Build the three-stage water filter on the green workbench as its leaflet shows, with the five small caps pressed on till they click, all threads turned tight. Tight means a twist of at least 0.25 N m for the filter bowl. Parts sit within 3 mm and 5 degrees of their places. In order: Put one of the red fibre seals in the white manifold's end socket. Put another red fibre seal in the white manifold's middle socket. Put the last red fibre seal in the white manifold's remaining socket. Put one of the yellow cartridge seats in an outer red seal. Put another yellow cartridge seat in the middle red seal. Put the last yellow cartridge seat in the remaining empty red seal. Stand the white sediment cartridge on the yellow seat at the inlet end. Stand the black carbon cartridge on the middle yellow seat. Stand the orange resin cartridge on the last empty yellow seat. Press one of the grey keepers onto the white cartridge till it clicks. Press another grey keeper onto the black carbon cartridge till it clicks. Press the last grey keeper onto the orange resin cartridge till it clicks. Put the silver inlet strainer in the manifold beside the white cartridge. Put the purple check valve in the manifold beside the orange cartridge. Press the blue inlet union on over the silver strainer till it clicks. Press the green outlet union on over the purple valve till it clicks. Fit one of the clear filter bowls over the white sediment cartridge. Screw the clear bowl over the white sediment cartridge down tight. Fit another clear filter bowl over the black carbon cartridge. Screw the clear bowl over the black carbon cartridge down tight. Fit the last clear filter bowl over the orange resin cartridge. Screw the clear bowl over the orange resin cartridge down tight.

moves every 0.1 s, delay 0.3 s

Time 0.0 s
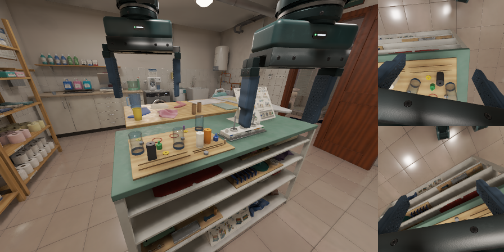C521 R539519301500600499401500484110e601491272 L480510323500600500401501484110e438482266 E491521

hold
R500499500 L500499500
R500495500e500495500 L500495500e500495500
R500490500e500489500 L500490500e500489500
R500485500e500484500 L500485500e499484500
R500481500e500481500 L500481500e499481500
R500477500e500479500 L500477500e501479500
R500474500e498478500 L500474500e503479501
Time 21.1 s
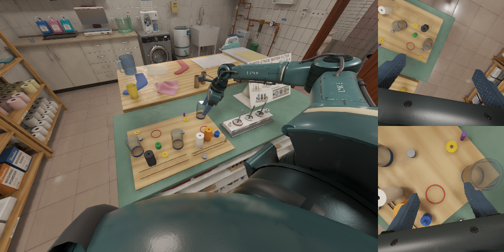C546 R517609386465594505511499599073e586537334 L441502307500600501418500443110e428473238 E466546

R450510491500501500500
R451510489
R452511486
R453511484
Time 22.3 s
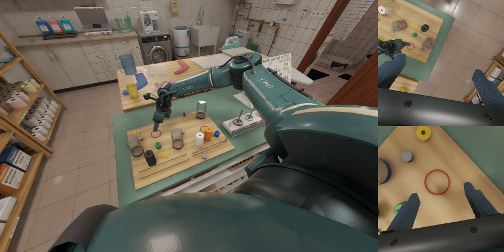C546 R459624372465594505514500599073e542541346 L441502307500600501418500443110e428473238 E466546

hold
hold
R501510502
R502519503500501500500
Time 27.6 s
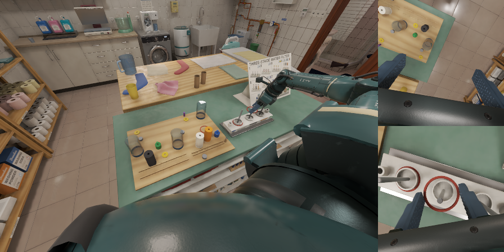C546 R592617395471594519558501581057e609542313 L441502307500600501418501443110e428473238 E466546

R500509499501500502500
R501519498503500505500
R503523497504500506500
R503521498504500505500
R502516498
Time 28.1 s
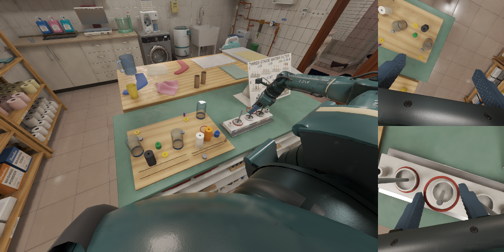C546 R592618395470593520558501581057e609542314 L441502307500600501418501443110e428473238 E466546

R501511499
R499505500
R499502501
R498501502
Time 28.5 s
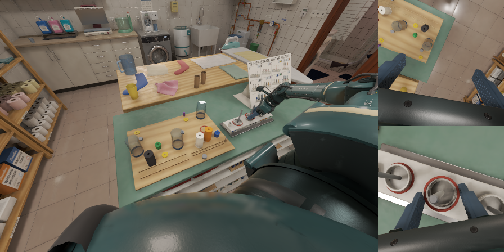C546 R593627394464590525558501581057e608542315 L441502307500600501418500443110e428473238 E466546

hold
R499502501499500500500
R499502500499500499500
R499502500498500497500
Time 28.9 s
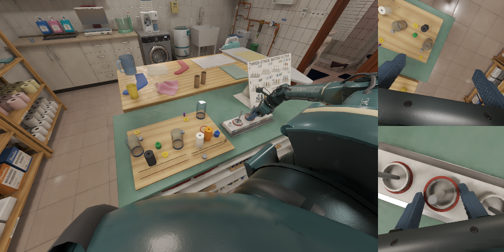C546 R593628394464590525558501581057e607542316 L441502307500600501418501443110e428473238 E466546

R500503500497500496500
R500504500497500496500
R500505500498500497500e497502502
Re498502500
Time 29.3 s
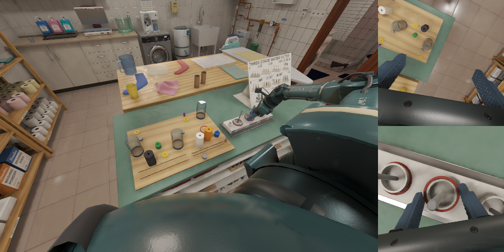C546 R592629394467592523558501581057e605542318 L441502307500600501418501443110e428473238 E466546

hold
hold
hold
hold
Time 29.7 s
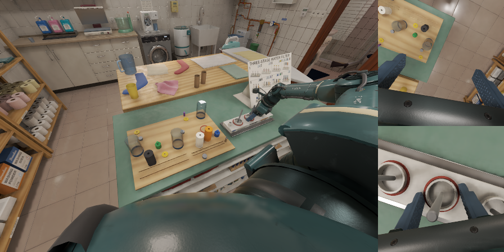C546 R592630394470593520558501581057e605542318 L441501307500600501418500443110e428473238 E466546

hold
hold
R500499500
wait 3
R500500500500500500510
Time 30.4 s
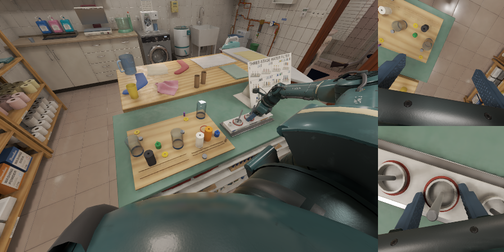C546 R592630394470593520558501581057e605542318 L441501307500600501418501443110e428473238 E466546

hold
hold
hold
R500495500
R500487500
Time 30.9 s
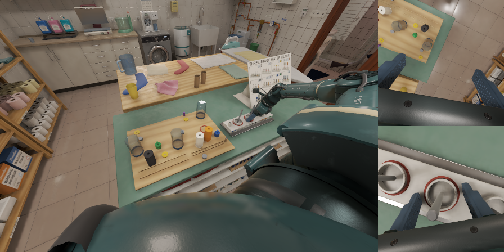C546 R592630394470593520558501581067e605542318 L441501307500600501418501443110e428473238 E466546

R500475500
R500462500
R498454499
R494451499
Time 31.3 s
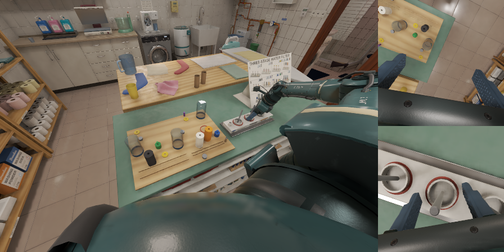C546 R592626394470593520558501581067e606542317 L441501307500600501418500443110e428473238 E466546

R484458497
R472471495499500501500
R467484494
R471494495
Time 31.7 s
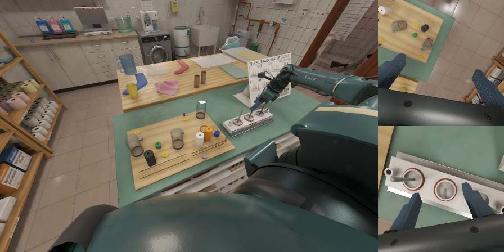C546 R589605393470593521558500581067e612542309 L441501307500600501418500443110e428473238 E466546

R481499496
hold
hold
R500500500
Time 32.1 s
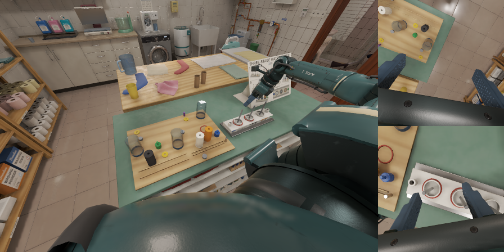C546 R579601392470593520558501581067e612542309 L441501307500600501418500443110e428473238 E466546

hold
B500498500
B499493500
B498485501
B497477501
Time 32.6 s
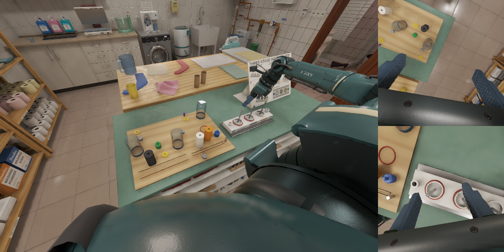C546 R578601391470593520558501581067e612542309 L441501307500600501418500443110e428473238 E466546

B497471501
B497469501
B497469501
B497471501
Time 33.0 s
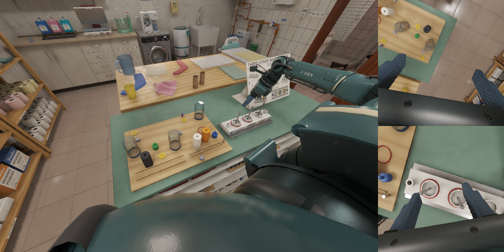C546 R578600391470593520558501581067e612542309 L441501307500600501418501443110e429473238 E466546

B497476501
B498483501
B499491500
hold
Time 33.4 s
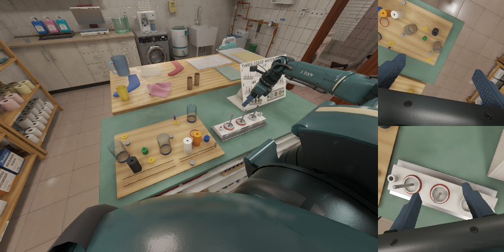C546 R578601391470593520558501581067e613542309 L441501307500600501418500443110e429473239 E466546

hold
hold
hold
hold
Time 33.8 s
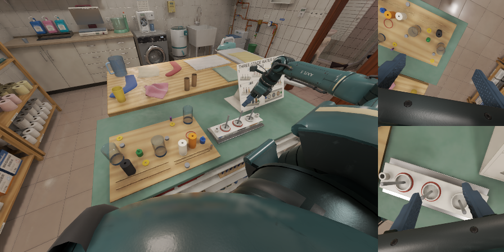C546 R578601391470593520558502581067e612542308 L441501307500600500418500443110e428473238 E466546

hold
hold
R491502500500495500506
R482504499500490500500
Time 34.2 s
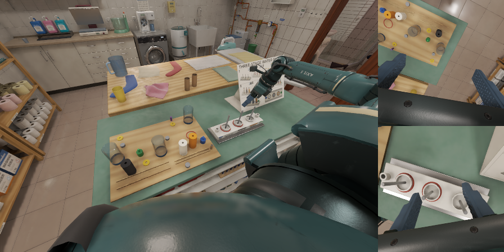C546 R578601391470593520558501581067e612542309 L441501307500600501418500443110e428473238 E466546

R474505499500485500500
R469506499500482500500
R467507499500481499500
R467507498500481499500
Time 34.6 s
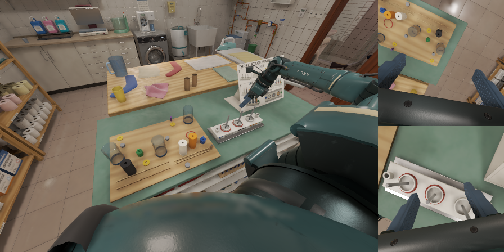C546 R573602391468593517550501587073e611541310 L441501307500600501418500443110e428473238 E466546

R467506497500481500500
R468506496500481500500
R468506495500481500500
R468507494500482500500
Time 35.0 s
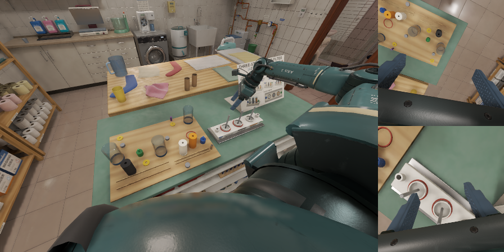C546 R559604391465593507524501597073e605540318 L441501307500600501418500443110e428473238 E466546

R468507494501482500500
R468507492501481500500
R469507491500481500500e480497515
R469507489500481500500e479497515
